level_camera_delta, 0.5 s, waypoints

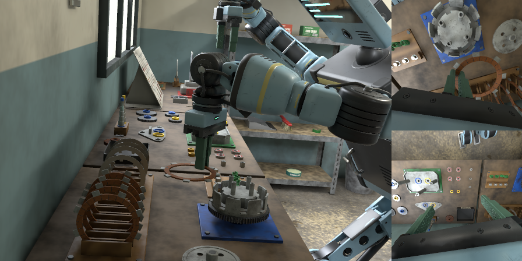R 101 73 1441, 0 100 0, 27 0 -96, 110. L 40 306 955, 0 100 0, -49 0 -87, 9. Base. Camera 434, 2 24 97, 100 -8 0

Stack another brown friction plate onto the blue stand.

R500500499 L595497523500483499491 B500500500
